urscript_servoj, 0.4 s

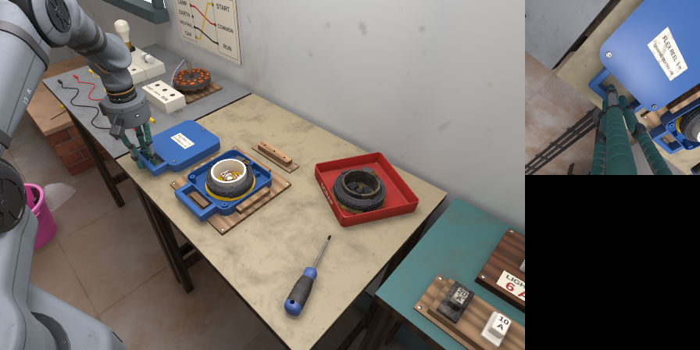R joints -48 22 61 74 -14 53 -56, 576 315 29, -1 0 -100, 93 -38 -1, 25. Torso joints 798. Base. Camera 106 -282 594, 65 33 -68, 42 -91 -4
servoj([-0.8328, 0.3857, 1.0616, 1.2926, -0.2378, 0.9285, -0.9851])
rq_move(205)
set_torso([0.798])
set_base([0.000, 0.000, 0.0000])

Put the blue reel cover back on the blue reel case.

servoj([-0.8199, 0.4002, 0.8752, 1.4125, -0.2638, 1.0068, -1.0339])
rq_move(255)
